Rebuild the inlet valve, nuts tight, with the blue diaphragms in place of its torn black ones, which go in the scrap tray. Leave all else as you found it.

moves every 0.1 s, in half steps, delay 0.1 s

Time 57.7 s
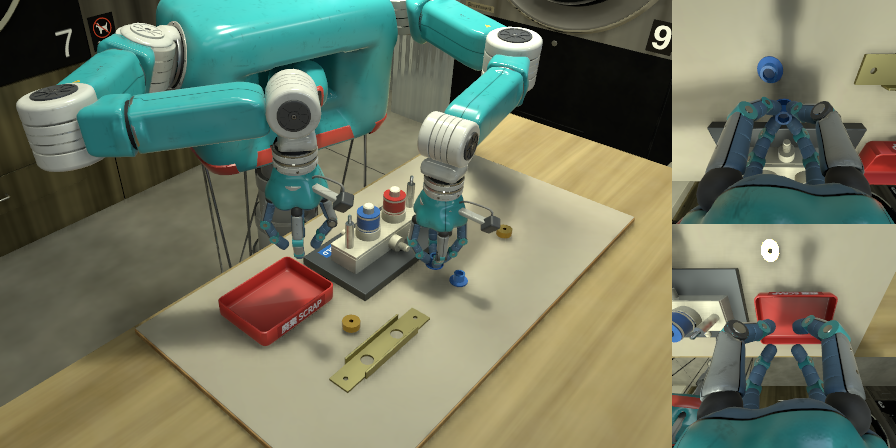C535 R485637432500600500400500496030t500478624i522500623m500522623r479500623e414589432 L536659450500600501504501400012t500512623i513500623m500487623r487500623e574600515

L479524463
L494524487t500493497i491500496m500511495r510500496
L500514500t500498499i497500499m500504499r503500499
Lt500501500i501500500m500499500r499500500
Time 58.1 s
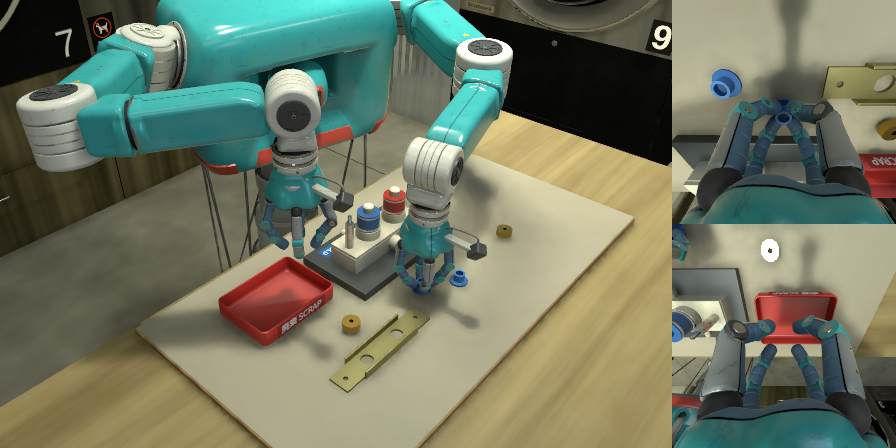C535 R486636432500600500400500496030t500478624i522500623m500522623r479500623e414589432 L532664443500600501504501400013t500513623i513500623m500486623r487500623e561603509

Lt500502500i502500500m500498500r498500500
Lt500503499i503500499m500497499r497500499
Lt500504499i504500499m500496499r496500499
Lt500505500i505500500m500495500r495500500
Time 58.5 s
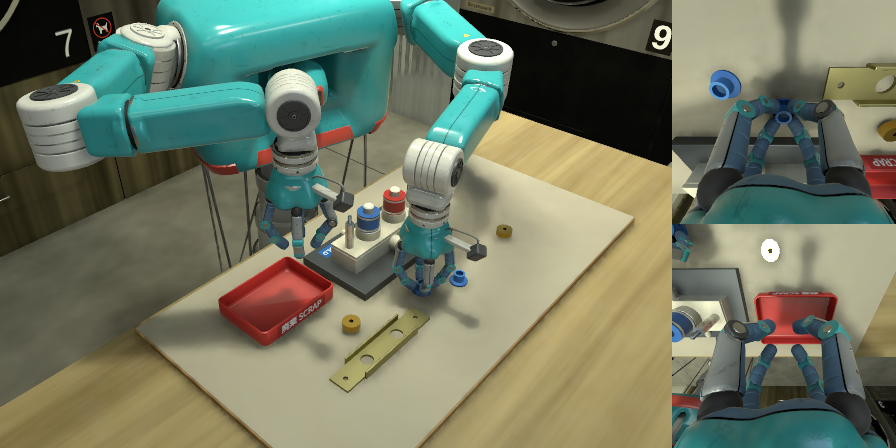C535 R486636432500600500400500496030t500478624i522500623m500522623r479500623e414589432 L532664443500600500504500400018t500516623i516500622m500484623r484500623e561603509

hold
hold
hold
L501494502500498500500
L500478503
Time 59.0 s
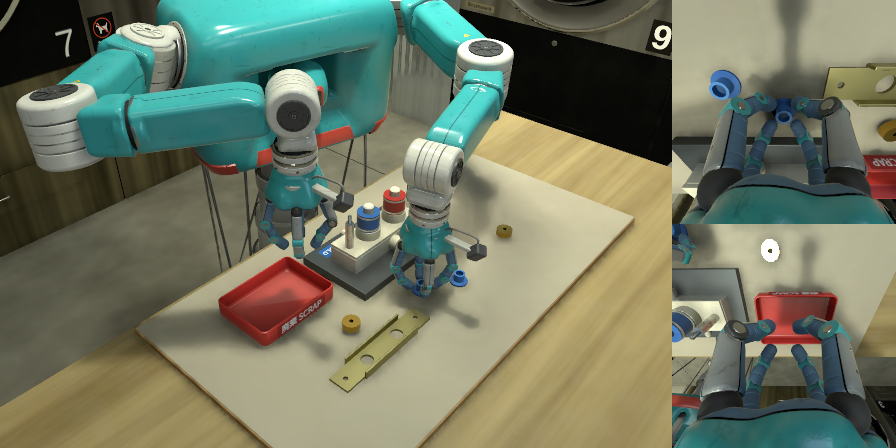C535 R485636432500600500400500496030t500478624i522500623m500522623r479500623e414589432 L532664443500600500504500400027t500520623i520500623m500480623r480500623e561603509

L497460502500500500500t500504500i504500500m500496500r496500500
L491442509t500513500i513500500m500488500r487500500
L483432517t500514500i514500500m500486500r486500500
L469428532r489500500
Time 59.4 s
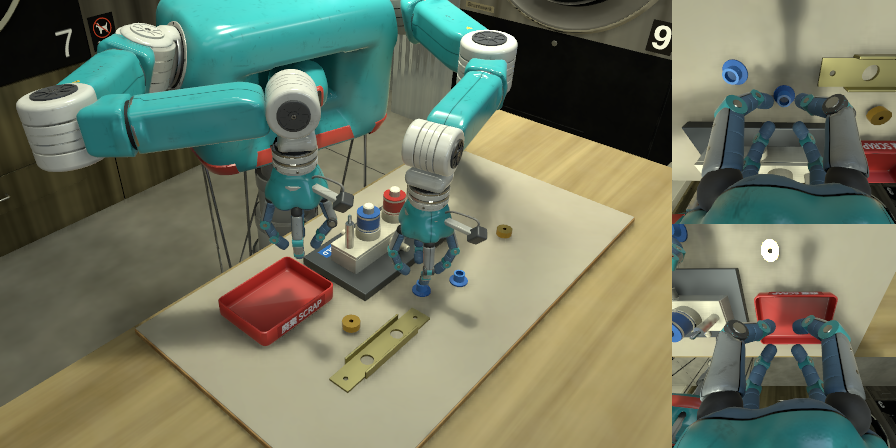C535 R485637432500600500400500496030t500478624i522500623m500522623r479500623e414589432 L531655444500600500505500400042t500528623i527500623m500473623r473500623e562599510

L454432545500502500500
L446438555
L443446558t500501500
L443456558
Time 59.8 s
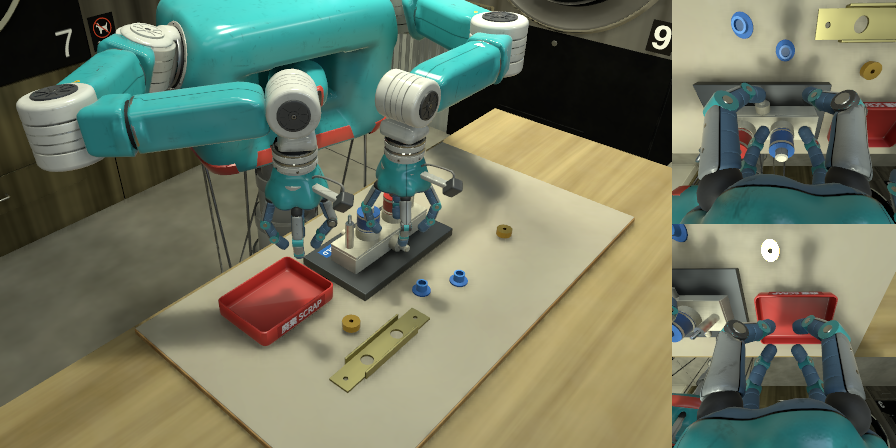C535 R485636432500600500400500496030t500478624i522500623m500522623r479500623e414589432 L522642454500600500504500400056t500535623i535500623m500465623r465500623e566591511

L447464553
L459476539
L476488525
L488494514
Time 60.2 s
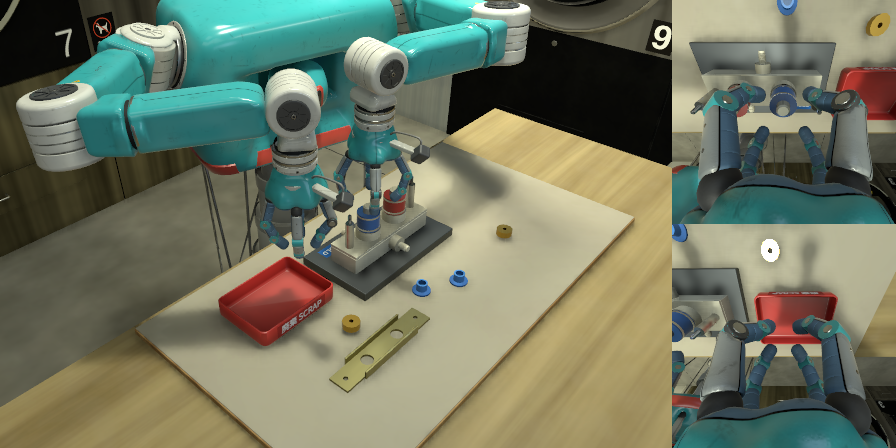C535 R485636432500600500400500496030t500478624i522500623m500522623r479500623e414589432 L512635463500600500504500400057t500535623i535500623m500465623r465500623e566587512

hold
hold
hold
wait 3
L500508500
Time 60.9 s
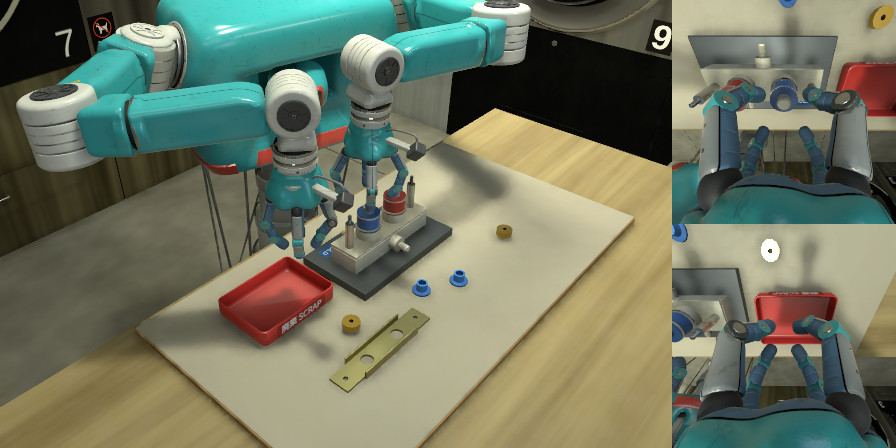C535 R485636432500600500400500496030t500478624i522500623m500522623r479500623e414589432 L511635464500600500504500400057t500535623i535500623m500465623r465500623e566586512

L500520500
L500540500
L500554500
L501556502
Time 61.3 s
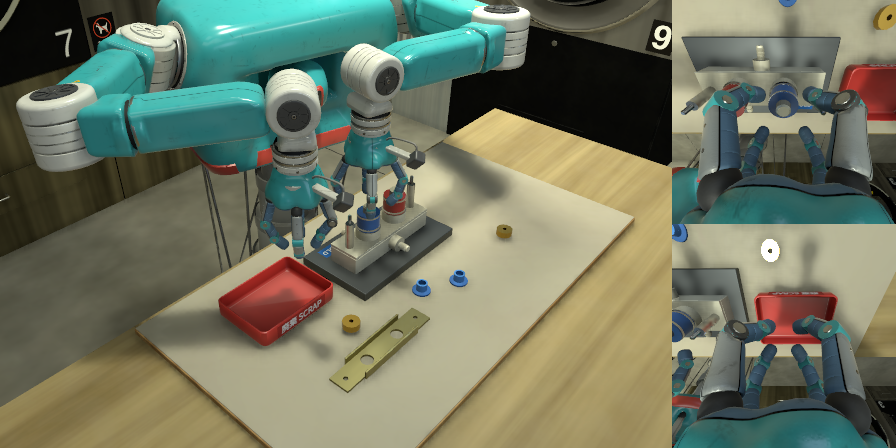C535 R485636432500600500400500496030t500478624i522500623m500522623r479500623e414589432 L511640464500600500504500400057t500535623i535500623m500465623r465500623e566589512

L501550502t500495500i496500500m500505500r504500500
L498534501r505500500
L498518501t500495500i496500500m500505500
L498506501t500495500i496500500m500505500r505500500
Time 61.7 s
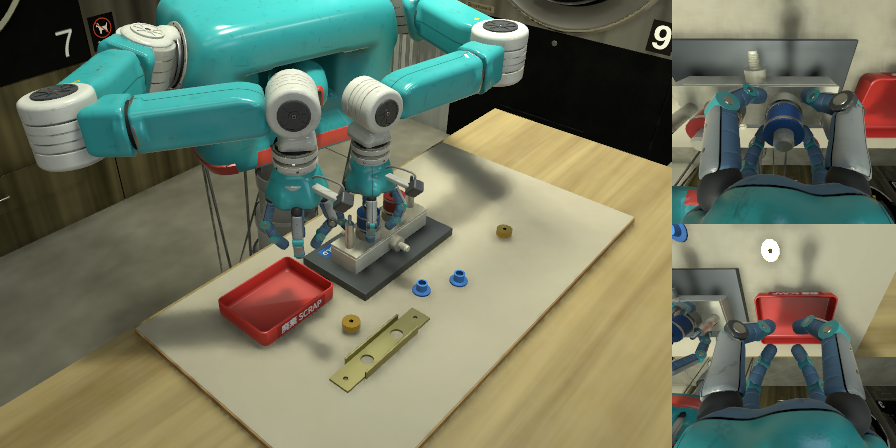C535 R486636432500600500400500496030t500478624i522500623m500522623r479500623e414589432 L511651464500600500504500400050t500532623i532500623m500468623r468500623e567595511

Lt500495500i496500500m500505500r505500500
Lt500495500i496500500m500505500r505500500
L501496502500498500500t500495500i496500500m500506500r505500500
Lt500495500i496500500m500503500r505500500
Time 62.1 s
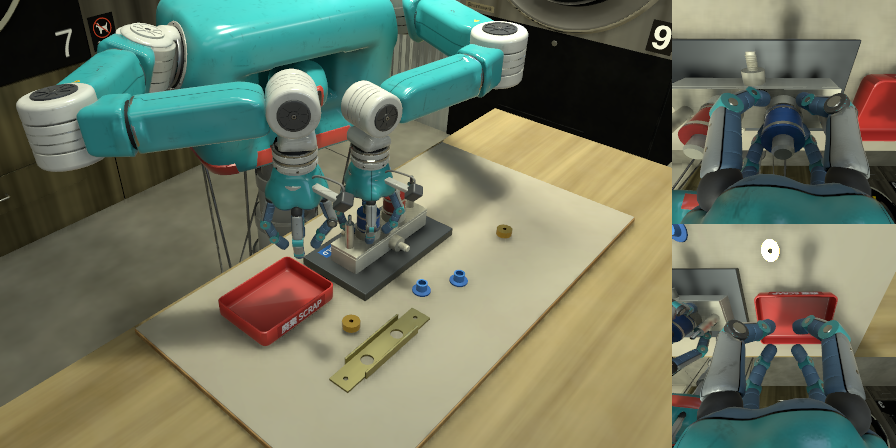C535 R485636432500600500400500496030t500478624i522500623m500522623r479500623e414589432 L511652464500600500504500400039t500526623i528500623m500473623r473500623e567596511

Lt500500499i496500500m500501499r499500500
L498498501t500497499i499500500m500504499r502500499
L498494501t500493498i494500498m500510497r508500497
L498480501t500491497i491500497m500513496r512500496
L498460501
